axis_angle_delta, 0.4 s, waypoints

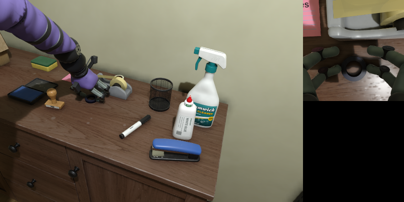R 700 -53 8, 41 -1 -91, -2 -100 0, 43, tips 18 -30 131, 18 29 130, -18 31 131, -18 -30 131. Camera 128 -469 518, 76 24 -61, 35 -93 7

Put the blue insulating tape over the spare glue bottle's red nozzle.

position: -0.1 0.0 1.4; rotation: 0.27 0.96 -0.12 0.1; gripper: 4.1; thumb: 0.0 0.1 0.0; index: 0.0 -0.1 0.0; middle: 0.0 -0.2 0.0; ring: 0.0 0.2 0.0
